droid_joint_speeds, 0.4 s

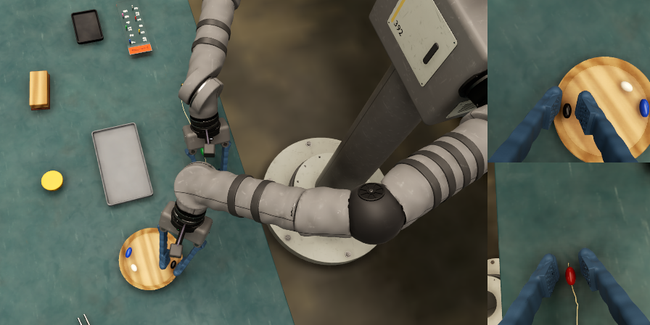R joints 67 20 -83 83 -114 68 -49, 558 71 19, 3 53 -85, 100 -4 1, 24. L joints 97 19 -127 70 -123 76 84, 707 237 46, 32 34 -88, 72 -69 0, 17. Camera 752 478 1203, -22 -34 -92, -94 33 10

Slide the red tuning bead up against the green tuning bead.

[-0.11, 0.07, 0.10, 0.03, 0.09, -0.13, -0.09, 0.83, 0.01, 0.00, -0.02, 0.02, 0.00, 0.02, -0.01, 0.86]
